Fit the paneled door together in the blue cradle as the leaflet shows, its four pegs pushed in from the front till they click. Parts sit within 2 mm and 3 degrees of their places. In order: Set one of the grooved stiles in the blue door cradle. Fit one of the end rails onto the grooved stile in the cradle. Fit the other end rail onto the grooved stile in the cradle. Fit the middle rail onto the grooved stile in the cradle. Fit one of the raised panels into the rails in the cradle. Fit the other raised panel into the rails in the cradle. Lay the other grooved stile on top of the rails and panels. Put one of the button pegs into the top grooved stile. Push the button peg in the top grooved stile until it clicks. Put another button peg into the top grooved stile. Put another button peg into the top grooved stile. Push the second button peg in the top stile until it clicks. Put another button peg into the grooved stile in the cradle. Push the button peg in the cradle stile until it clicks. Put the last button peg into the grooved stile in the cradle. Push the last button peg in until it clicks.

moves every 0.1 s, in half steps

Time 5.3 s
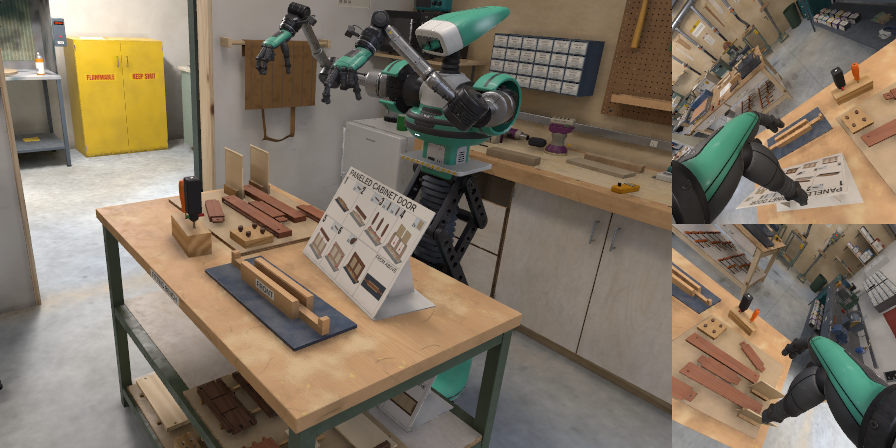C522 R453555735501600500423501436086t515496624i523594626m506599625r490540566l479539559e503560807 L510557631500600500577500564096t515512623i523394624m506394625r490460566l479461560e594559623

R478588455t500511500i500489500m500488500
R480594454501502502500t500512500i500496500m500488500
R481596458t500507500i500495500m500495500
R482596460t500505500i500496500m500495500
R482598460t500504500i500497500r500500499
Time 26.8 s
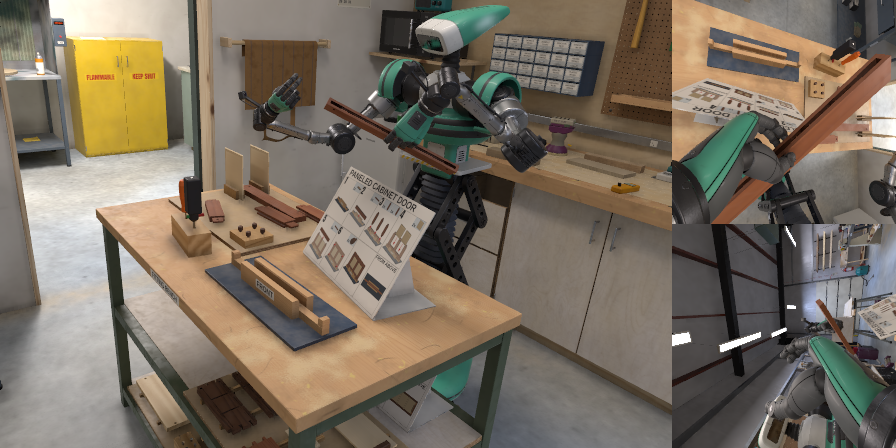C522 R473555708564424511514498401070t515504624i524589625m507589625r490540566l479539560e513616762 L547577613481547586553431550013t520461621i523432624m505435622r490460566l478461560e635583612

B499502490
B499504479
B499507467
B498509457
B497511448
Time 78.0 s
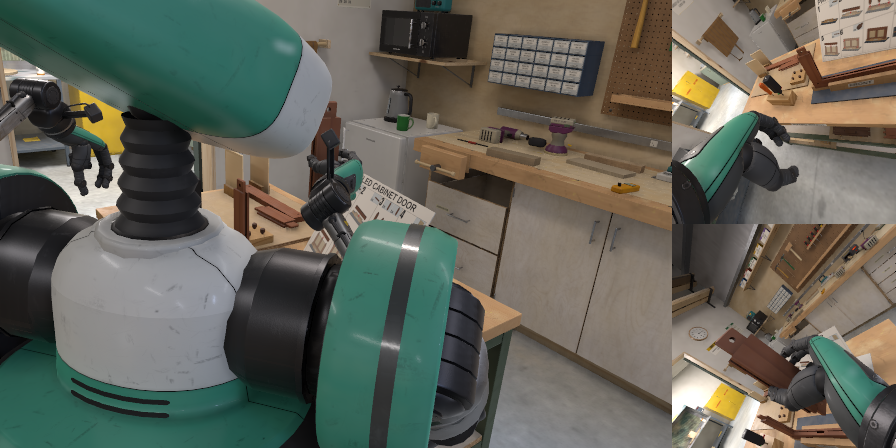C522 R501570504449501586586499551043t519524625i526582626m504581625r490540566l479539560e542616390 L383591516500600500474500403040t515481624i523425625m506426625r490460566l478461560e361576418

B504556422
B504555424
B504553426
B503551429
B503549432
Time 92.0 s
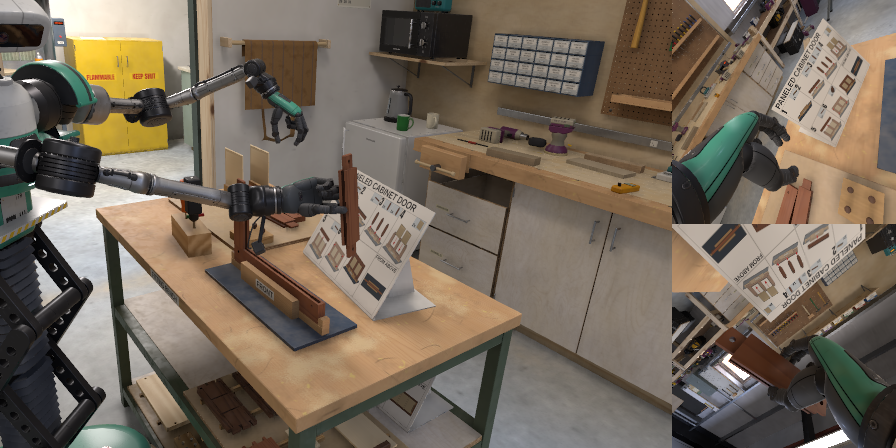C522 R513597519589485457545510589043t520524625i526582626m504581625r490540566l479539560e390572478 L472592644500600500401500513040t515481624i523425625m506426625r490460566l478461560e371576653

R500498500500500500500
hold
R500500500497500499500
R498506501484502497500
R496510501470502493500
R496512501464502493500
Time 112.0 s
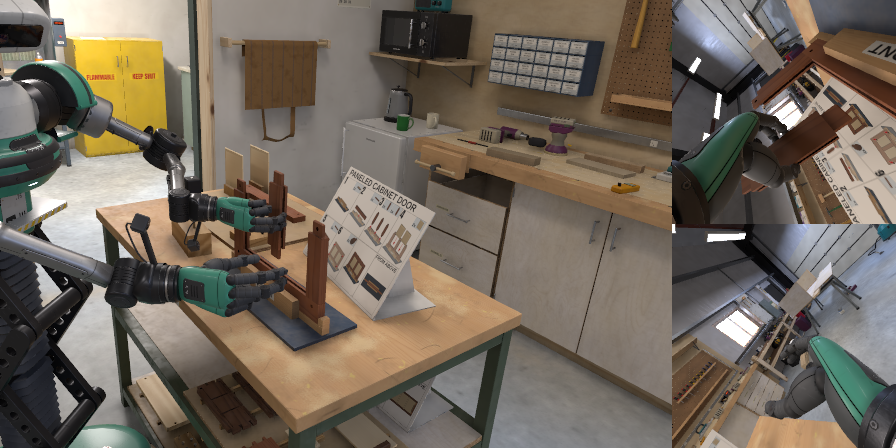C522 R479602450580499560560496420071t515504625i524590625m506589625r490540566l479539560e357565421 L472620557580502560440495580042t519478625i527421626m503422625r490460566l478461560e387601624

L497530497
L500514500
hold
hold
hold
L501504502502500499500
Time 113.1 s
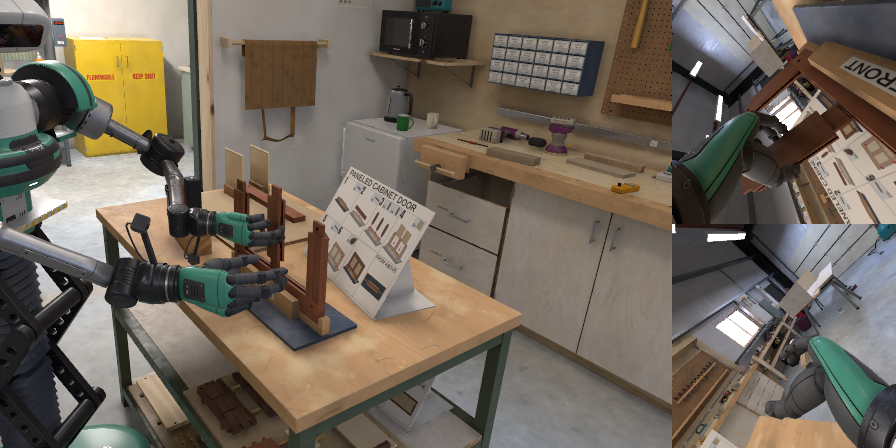C522 R479602450580499560560496420071t515504625i524590625m506589625r490540566l479539560e357565421 L471627558580500560440494580042t519478625i527421626m503422625r490460566l478461560e386603623

L500516500
L500518500
L499526503
L499534504e499504496
L497538505e499504496
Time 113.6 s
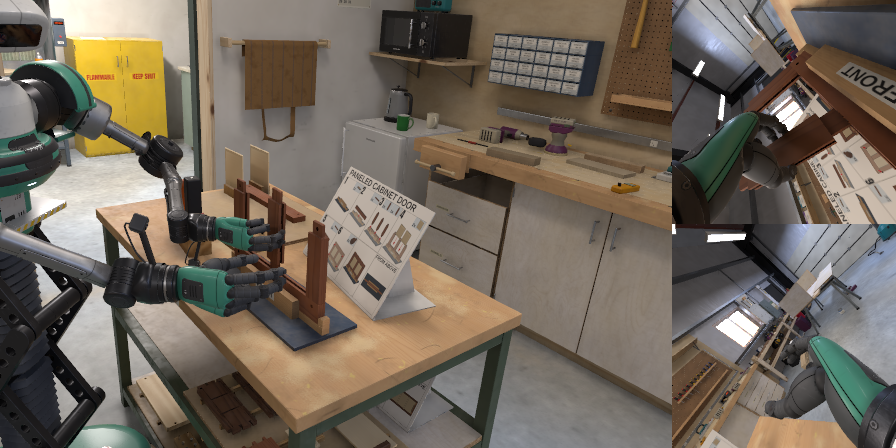C522 R478602450580499560560496420071t515504625i524590625m506589625r490540566l479539560e357565421 L472630557580498560440496580042t513477625i527420626m501420625r490460566l478461560e386604621

L498538507
L496536508
hold
L497524510
hold
hold
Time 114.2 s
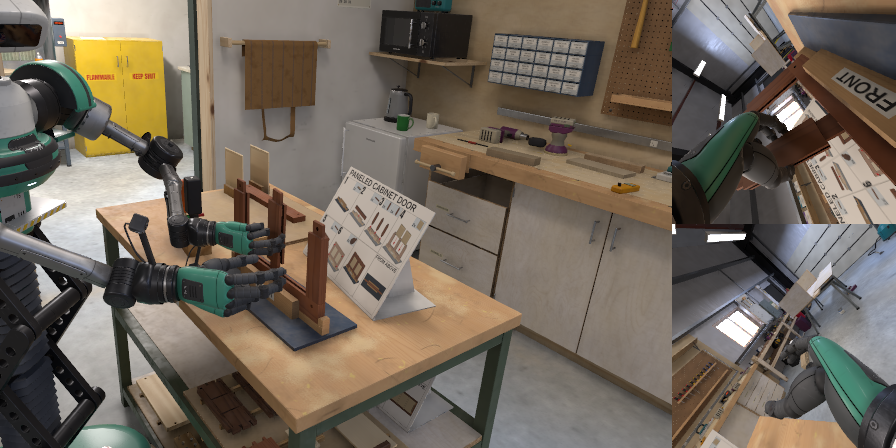C522 R478602450580499560560496420071t515504625i524590625m506589625r490540566l479539560e357565421 L472632556580498560440496580041t510476624i527420626m501419625r490460566l478461560e386605621

L497524510499498504500
L496522512497498505500
L496522512497500505500
L496522512497500503500
L496522512495498504500
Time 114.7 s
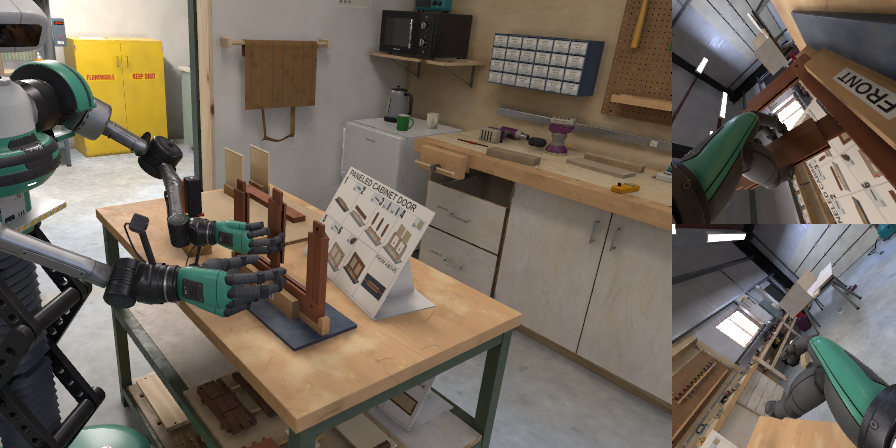C522 R479602450580499560560496420071t515504625i524590625m506589625r490540566l479539560e357565422 L471632557581499559441500581041t510476624i527420626m501419625r490460566l478461560e385605621

L496522514495498504500
hold
L498524511497500505500
L498530511
L498536511
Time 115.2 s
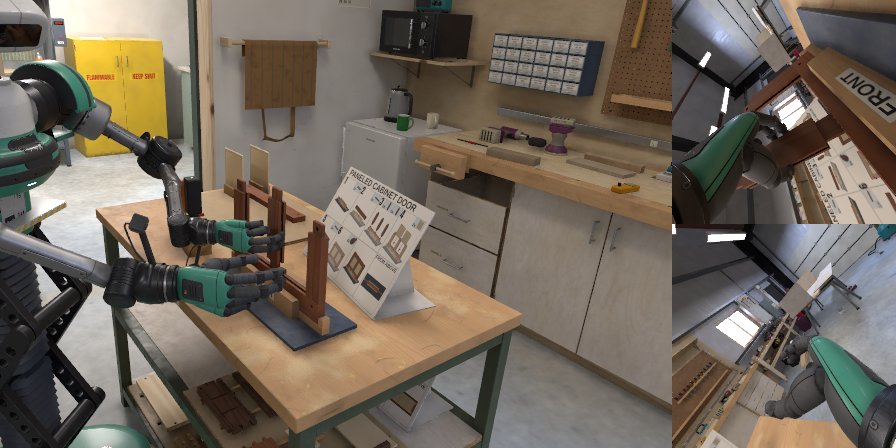C522 R478602450580499560560496420071t515504625i524590625m506589625r490540566l479539560e357565421 L471633558581501559441504580041t510476624i527420626m501419625r490460566l478461560e385605622

L497538510
L496540508
L496536508
L496536508
L496532508
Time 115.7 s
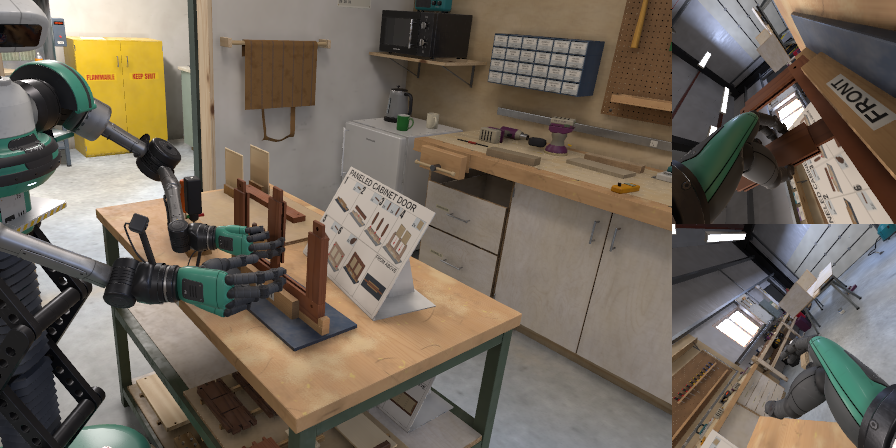C522 R478602450580499560560496420071t515504625i524590625m506589625r490540566l479539560e357565421 L471636558580501559441504580041t510476624i527420626m501419625r490460566l478461560e384607621

hold
hold
L496524508499500504500
hold
L497524510501500504500
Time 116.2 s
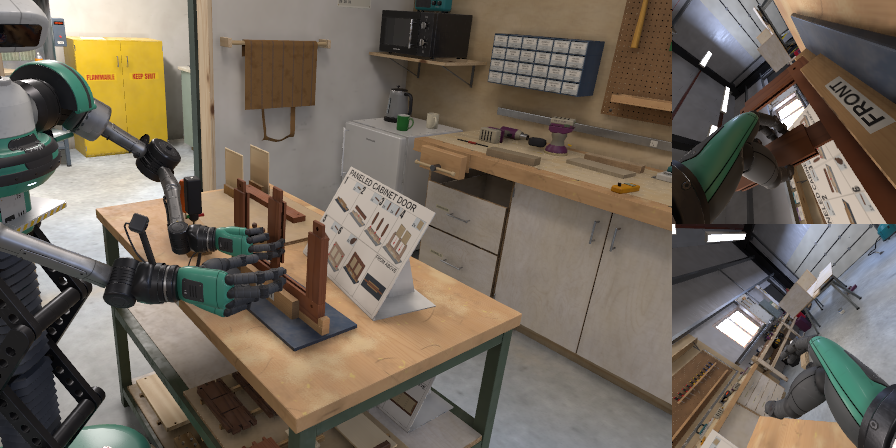C522 R479602450580499560560496420071t515504625i524590625m506589625r490540566l479539560e357565421 L471637558581501559441505581041t510476624i527420626m501419625r490460566l478461560e384607621

L497528510501500504500
hold
L496526508
hold
hold
L496512508
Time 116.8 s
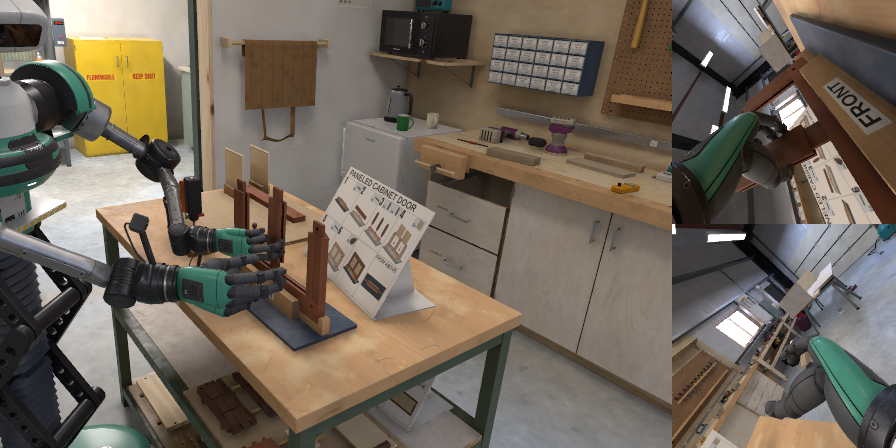C522 R479602450580499560560496420071t515504625i524590625m506589625r490540566l479539560e357565421 L471638558581501559441505581041t510476624i527420626m501418626r490460566l478461560e384607621

L496500508
L499490509
L500480506
L499472504
L501472502e507484508
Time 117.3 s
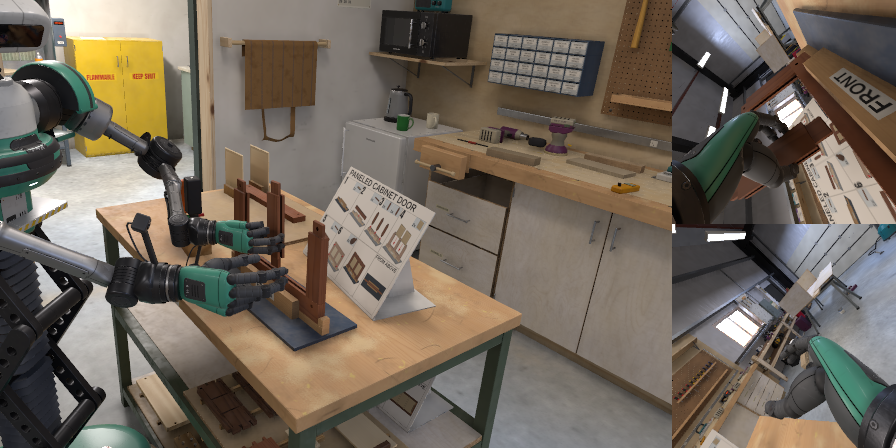C522 R479602450580499560560496420071t515504625i524590625m506589625r490540566l479539560e357565422 L471633560581502559441503581042t517477625i528420626m502421625r490460566l478461560e384606624

L500484500
L500494500
hold
hold
L499502498504500501500
L500506494510500503500
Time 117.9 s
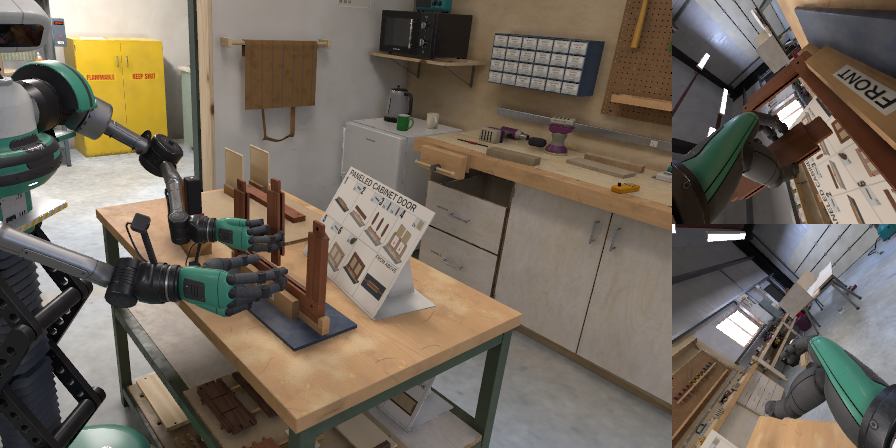C522 R479602450580499560560496420071t515504625i524590625m506589625r490540566l479539560e357565421 L471632559581501559441501581042t517477625i528420626m502421625r490460566l478461560e385604624

L501510491510498505500
L501512491510498503500
L500506494507500502500
hold
hold
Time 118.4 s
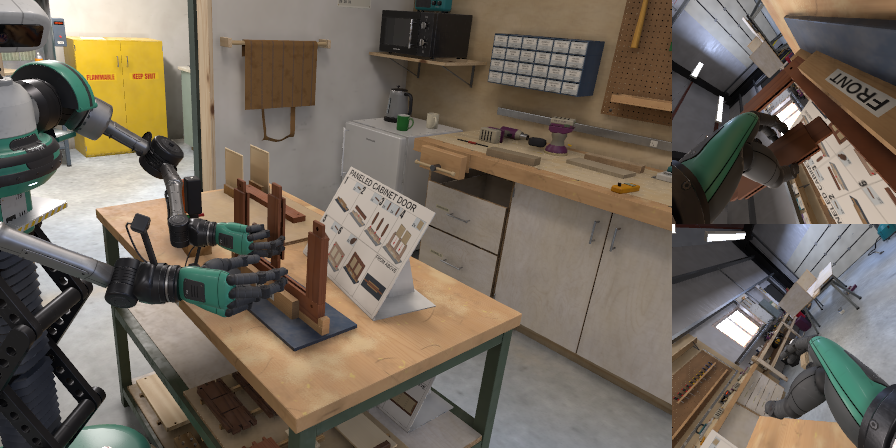C522 R479602450580499560560496420071t515504625i524590625m506589625r490540566l479539560e357565421 L471634558580499560440495580042t517477625i528420626m502421625r490460566l478461560e386605621

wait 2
L500500500
L500504500
L498506501498500501500
L498508501
L500508500
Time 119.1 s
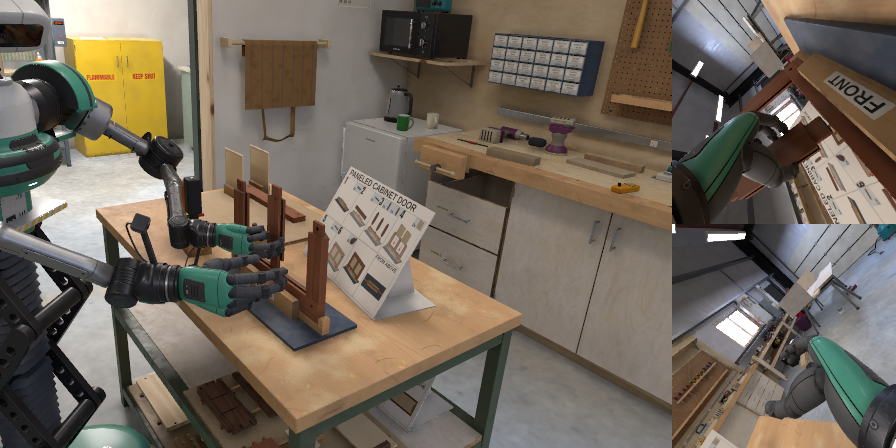C522 R479602450580499560560496420071t515504625i524590625m506589625r490540566l479539560e357565421 L471635558580500560440495580042t517477625i528420626m502421625r490460566l478461560e385605621

L500510500
L500510500
L500510500
L500510500
L498510501
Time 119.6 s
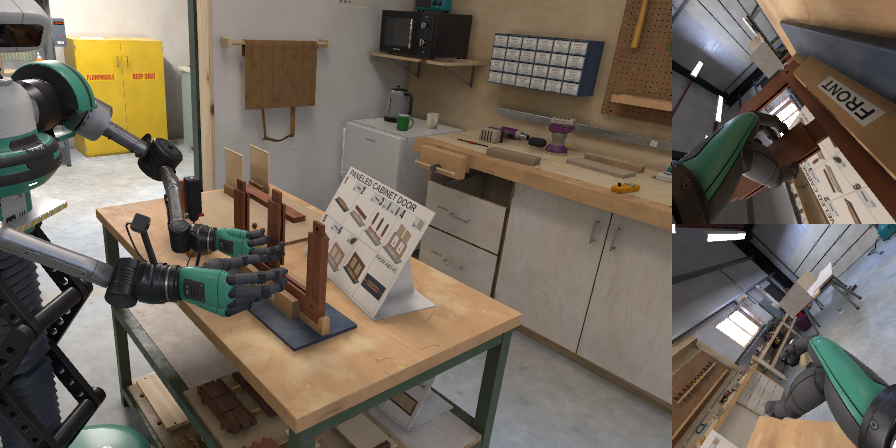C522 R479602450580499560560496420071t515504625i524590625m506589625r490540566l479539560e357565421 L471638558580500560440495580042t517477625i528420626m502421625r490460566l478461560e385606620

L498510501
L500508500
L500508500
L500510500
L500510500
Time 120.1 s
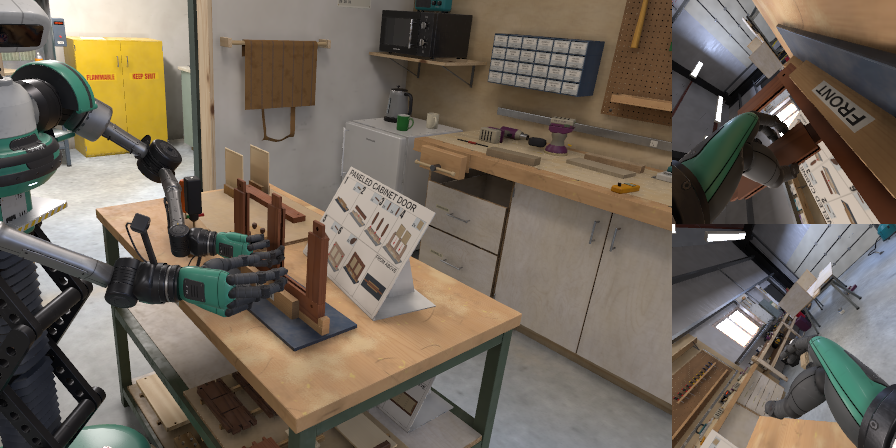C522 R479602450580499560560496420071t515504625i524590625m506589625r490540566l479539560e357565421 L471641558580500560440495580042t518477625i528420626m502421625r490460566l478461560e385607620

L498510501
L497510499
L499508498
L500506500
L500504500
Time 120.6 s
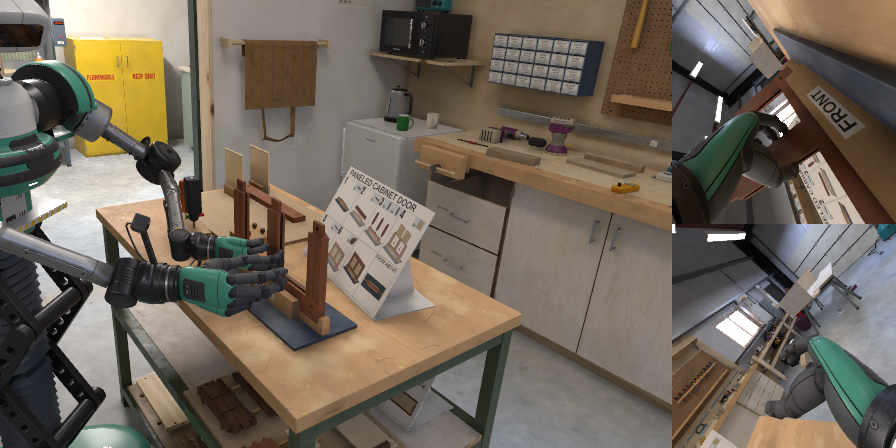C522 R479602450580499560560496420071t515504625i524590625m506589625r490540566l479539560e357565421 L471643558580500560440495580042t517477625i528420626m502421625r490460566l478461560e384608619

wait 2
Lt502482496i498510499m501509498
Lt501500500i500501500m500501500
Lt500501500i500499500m500499500
Lt500501500i500498500m500498500
Lt500501500i500498500m500498500
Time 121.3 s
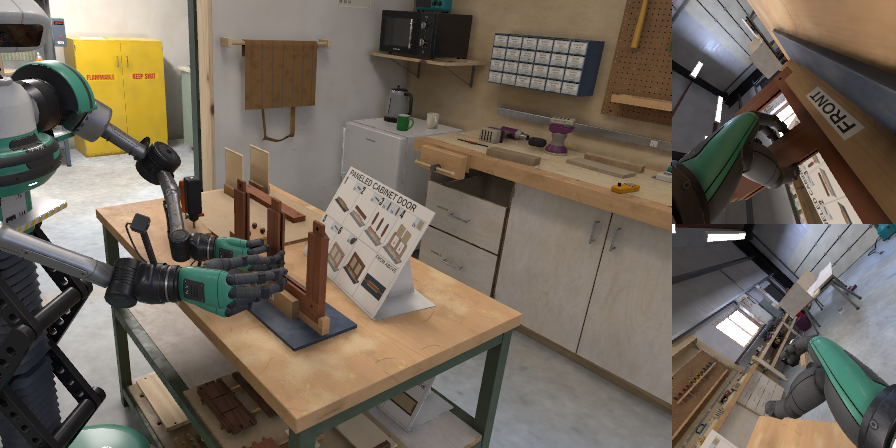C522 R479602450580499560560496420071t515504625i524590625m506589625r490540566l479539560e357565421 L471644557580500560440495580047t517480625i528418626m502419626r490460566l478461560e384608619

Lt500501500i500497500m500498500
Lt500512499i499493500m501492500
Lt499517499i497489500m502487500
Lt499513500i497493500m503491500
Lt499506500i497498500m503497500
Lt499501500i498503500m502502500
